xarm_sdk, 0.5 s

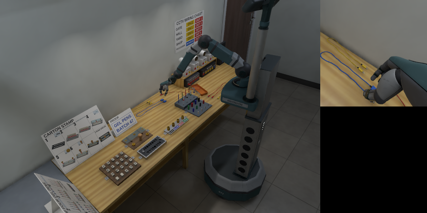R 660 170 120, 2 26 -97, 100 -10 0, 16, tips 15 25 124, 15 69 126, 6 43 74. Base. Camera -376 1538 1243, 50 -63 -59, -81 -58 -6
arm.set_servo_cartesian([659.9, 170.5, 119.6, -179.8, -14.9, 84.3])
arm.set_gripper_position(146)
arm.move_thumb(15.5, 24.6, 123.9)
arm.move_index(15.2, 68.8, 125.7)
arm.move_middle(6.2, 43.3, 74.4)
base.move(0.0, 0.0, 0.0)

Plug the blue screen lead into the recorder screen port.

arm.set_servo_cartesian([659.1, 172.1, 119.3, -179.8, -15.0, 84.4])
arm.set_gripper_position(143)
arm.move_thumb(15.6, 24.5, 123.9)
arm.move_index(15.0, 68.8, 125.3)
arm.move_middle(6.1, 43.2, 74.4)
base.move(0.0, 0.0, -6.1)
